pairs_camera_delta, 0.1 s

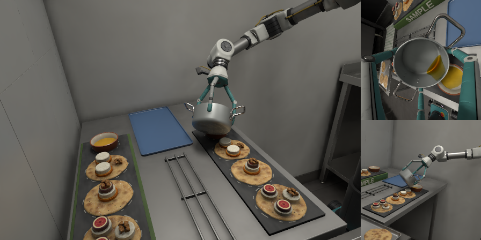R 114 -9 847, -19 92 -35, 25 39 89, 130, tips 0 -69 199, 62 37 200, -62 37 200. Base. Camera 499, -7 -89 -45

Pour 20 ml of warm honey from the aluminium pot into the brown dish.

position x=+0 y=-1 z=+0 rotation rx=-0.1 ry=+0.0 rz=-0.2 grip=-15 thumb thumb_x=+0 thumb_y=+22 thumb_z=+0 index index_x=-26 index_y=-21 index_z=+0 middle middle_x=+27 middle_y=-21 middle_z=+1 | base forward=+0 left=+0 turn_left=+0.0
